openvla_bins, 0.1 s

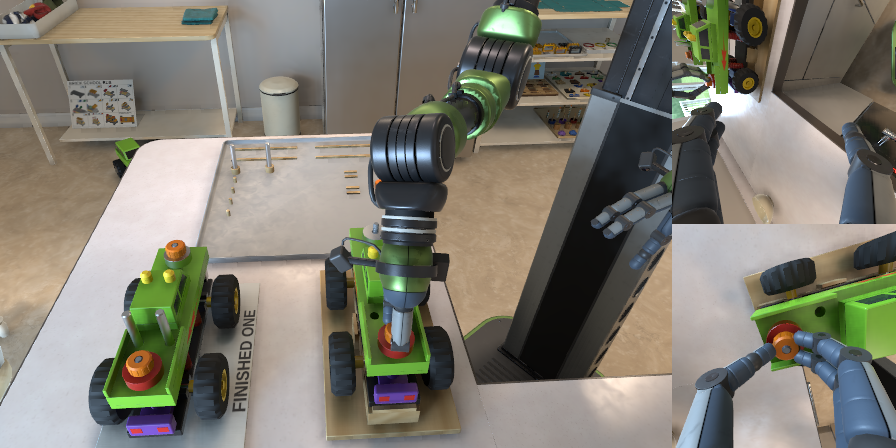R 79 134 606, 1 75 66, 10 -65 75, 18, tips 0 -17 143, 12 19 145, -12 17 145. L 429 29 707, -65 70 28, 68 39 62, 126, tips 0 75 145, 12 -74 147, -12 -74 147. Base. Camera 1567, 0 -78 -63

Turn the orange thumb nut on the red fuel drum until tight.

128 128 128 128 134 133 7 128 128 128 128 128 128 128 128 128 128 128 128 128 128 128 255 128 128 128 128 128 128 128 128 128 128 128 128
